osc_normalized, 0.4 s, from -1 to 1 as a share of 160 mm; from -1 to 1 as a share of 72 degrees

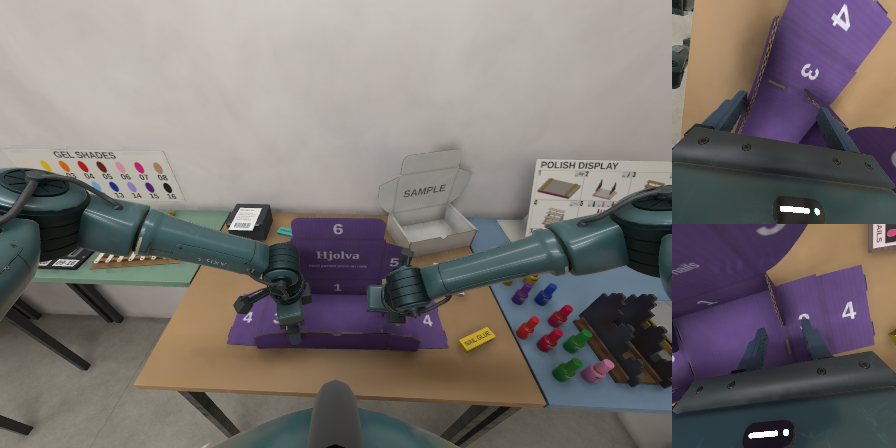R 457 -121 892, 42 -1 -91, -6 -100 -1, 47. L 437 98 884, 13 3 -99, 97 22 13, 97. Base. Head 0 40. Camera 111 0 1433, 77 0 -64, 0 -100 0

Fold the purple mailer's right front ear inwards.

[-0.085, -0.121, 0.109, 0.101, 0.067, -0.359, -0.81, 0.000, 0.000, 0.000, 0.000, 0.000, 0.000, -0.78, 0.000, 0.000, 0.000, 0.000, 0.000]
